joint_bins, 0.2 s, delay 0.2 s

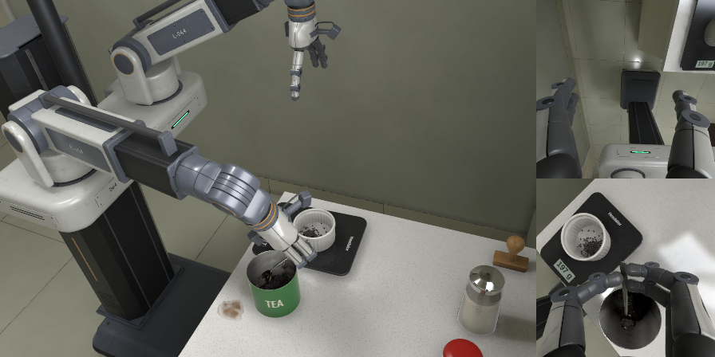R joints 11 94 127 25 -86 27, 639 -183 108, 21 39 -90, 79 -61 -8, 2, tips 0 -12 130, 12 8 131, -12 7 131. L joints 4 114 73 0 -113 86, 503 203 244, 1 0 -100, 0 -100 0, 126, tips 0 75 145, 12 -74 147, -12 -74 147. Torso joints 692. Camera 945 -734 827, -41 64 -65, 89 44 -13

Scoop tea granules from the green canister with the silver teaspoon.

118 132 144 109 114 140 0 128 128 128 128 128 128 128 128 128 128 128 128 128 128 128 255 128 128 128 128 128 128 128 128 128 128
